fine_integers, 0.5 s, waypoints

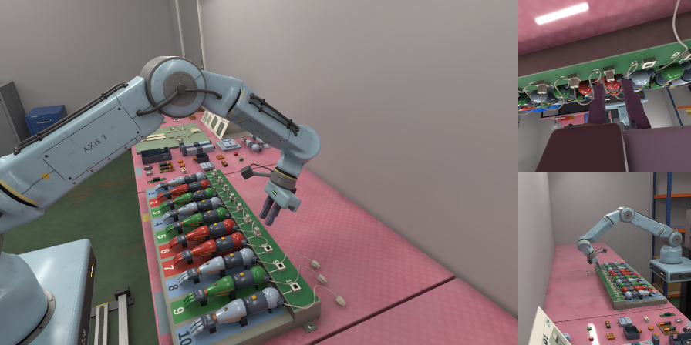R 597 81 67, -51 -3 -86, 2 -100 2, 23. Base. Camera 352 -501 492, 34 84 -44, 92 -39 -3
59695,8096,6733,30095,303,-8195,2273,0,0,0

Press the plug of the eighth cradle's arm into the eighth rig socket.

63309,4039,5310,28880,-5571,-2088,2274,-2,9,-1
